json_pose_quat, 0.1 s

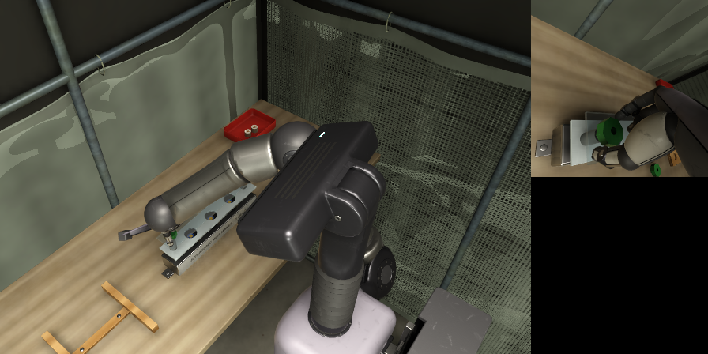R 493 -40 129, 0 0 -100, 73 -69 0, 27, tips 12 12 105, 12 66 105, 5 36 60, -8 35 53. Base. Camera -101 347 977, 44 -55 -71, -79 -62 -1
{"arm": {"position": [0.493, -0.040, 0.129], "rotation": [0.001, 0.918, 0.396, 0.002], "gripper": 0.027, "thumb": [0.012, 0.012, 0.105], "index": [0.012, 0.066, 0.105], "middle": [0.005, 0.036, 0.060], "ring": [-0.008, 0.035, 0.053]}, "base": [0.000, 0.000, 0.000]}

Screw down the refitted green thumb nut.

{"arm": {"position": [0.492, -0.039, 0.128], "rotation": [0.000, 0.762, 0.647, 0.002], "thumb": [0.012, 0.011, 0.105], "middle": [0.005, 0.036, 0.062], "ring": [-0.008, 0.034, 0.054]}}
